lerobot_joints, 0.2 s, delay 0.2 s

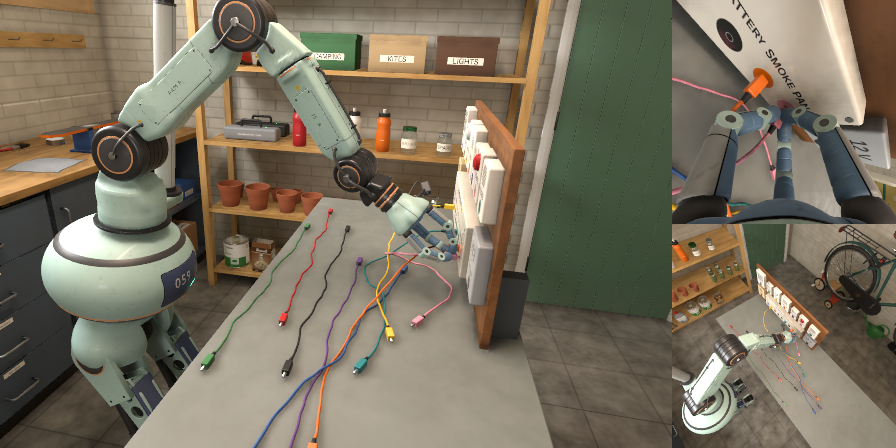R joints -3 34 106 19 -22 46, 676 8 102, 81 -8 -58, 21 -89 41, 4, tips 0 -13 145, 4 1 144, -11 7 145. Torso joints 291. Base. Camera 621 -855 477, -19 91 -36, 98 22 3
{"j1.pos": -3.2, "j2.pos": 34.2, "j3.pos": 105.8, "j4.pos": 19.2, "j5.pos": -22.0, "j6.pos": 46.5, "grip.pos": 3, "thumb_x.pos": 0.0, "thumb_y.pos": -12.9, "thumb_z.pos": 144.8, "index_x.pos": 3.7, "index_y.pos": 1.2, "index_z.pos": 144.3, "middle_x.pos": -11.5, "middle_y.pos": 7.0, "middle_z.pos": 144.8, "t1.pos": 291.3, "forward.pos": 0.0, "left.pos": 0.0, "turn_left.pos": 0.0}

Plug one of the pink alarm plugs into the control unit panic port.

{"j1.pos": -3.0, "j2.pos": 35.7, "j3.pos": 103.6, "j4.pos": 19.6, "j5.pos": -21.2, "j6.pos": 46.0, "grip.pos": 0, "thumb_x.pos": 0.0, "thumb_y.pos": -2.5, "thumb_z.pos": 139.8, "index_x.pos": -3.0, "index_y.pos": -2.4, "index_z.pos": 140.2, "middle_x.pos": -0.9, "middle_y.pos": -2.0, "middle_z.pos": 138.8, "t1.pos": 291.2, "forward.pos": 0.1, "left.pos": 0.0, "turn_left.pos": 0.0}
